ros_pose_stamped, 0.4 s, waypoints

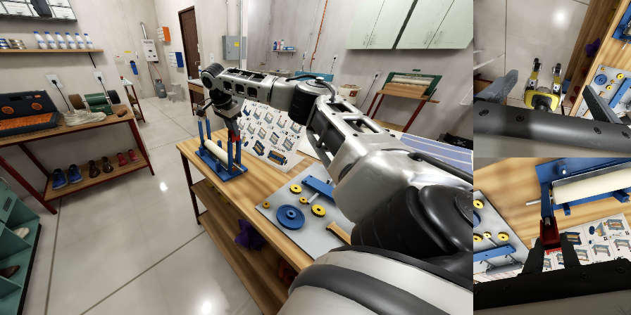R 549 -413 228, -2 -34 -94, 100 -5 0, 27. L 403 16 531, 0 0 -100, 0 -100 0, 110. Base. Head -40 34. Camera 108 -57 491, 63 -53 -56, -64 -77 0
right_pose: {position: {x: 0.5492, y: -0.4131, z: 0.2277}, orientation: {x: 0.715, y: 0.677, z: -0.128, w: 0.119}}
right_gripper: {position: 0.0267}
left_pose: {position: {x: 0.4034, y: 0.0155, z: 0.5313}, orientation: {x: 1.000, y: 0.000, z: 0.001, w: 0.001}}
left_gripper: {position: 0.1100}
base: {forward: 0.0000, left: 0.0000, turn_left: 0.000}
head: {pan: -0.698, tilt: 0.600}

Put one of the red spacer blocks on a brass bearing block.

right_pose: {position: {x: 0.5494, y: -0.4132, z: 0.1854}, orientation: {x: 0.715, y: 0.677, z: -0.129, w: 0.122}}
right_gripper: {position: 0.0237}
base: {forward: -0.0002, left: 0.0000, turn_left: 0.000}
